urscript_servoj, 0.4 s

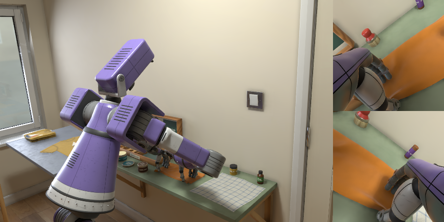R joints 72 40 -84 119 14 -80 83, 437 -78 24, 0 1 -100, 100 0 0, 44, tips 15 17 125, 21 76 126, 4 76 125, -12 75 122. L joints 72 44 -83 121 15 -78 82, 436 102 24, 0 0 -100, -100 0 0, 43, tips 15 -18 124, 21 -76 125, 4 -76 125, -13 -76 122. Torso joints 441. Base. Camera -574 -982 730, 68 69 -24, 70 -71 -6
servoj([1.2558, 0.6964, -1.4640, 2.0798, 0.2439, -1.4006, 1.4479]) # right
rq_move(139) # right
set_thumb([0.015, 0.017, 0.125]) # right
set_index([0.021, 0.076, 0.126]) # right
set_middle([0.004, 0.076, 0.125]) # right
set_ring([-0.012, 0.075, 0.122]) # right
servoj([1.2488, 0.7720, -1.4529, 2.1065, 0.2577, -1.3589, 1.4267]) # left
rq_move(141) # left
set_thumb([0.015, -0.018, 0.124]) # left
set_index([0.021, -0.076, 0.125]) # left
set_middle([0.004, -0.076, 0.125]) # left
set_ring([-0.013, -0.076, 0.122]) # left
set_torso([0.441])
set_base([0.000, 0.000, 0.0000])

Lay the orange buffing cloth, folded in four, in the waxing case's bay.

servoj([1.2646, 0.7099, -1.4524, 2.1155, 0.2606, -1.4254, 1.4431]) # right
rq_move(137) # right
set_middle([0.004, 0.076, 0.126]) # right
set_ring([-0.012, 0.077, 0.122]) # right
servoj([1.2596, 0.7797, -1.4432, 2.1370, 0.2750, -1.3822, 1.4194]) # left
rq_move(139) # left
set_index([0.021, -0.076, 0.126]) # left
set_middle([0.004, -0.076, 0.126]) # left
set_ring([-0.012, -0.076, 0.122]) # left
